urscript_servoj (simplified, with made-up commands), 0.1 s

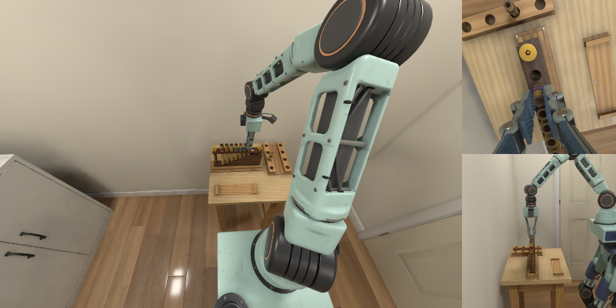R joints 21 31 28 107 -21 46 -70, 503 9 198, 1 0 -100, -100 3 -1, 14. Torso joints 411. Base. Camera -6 130 761, 62 -4 -78, -6 -100 0
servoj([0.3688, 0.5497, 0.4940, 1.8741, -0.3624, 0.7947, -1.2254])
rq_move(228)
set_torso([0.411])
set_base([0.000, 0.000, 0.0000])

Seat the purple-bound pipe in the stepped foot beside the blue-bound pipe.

servoj([0.3611, 0.5759, 0.4822, 1.8742, -0.3746, 0.7759, -1.2183])
rq_move(241)
set_base([0.000, 0.000, 0.0002])
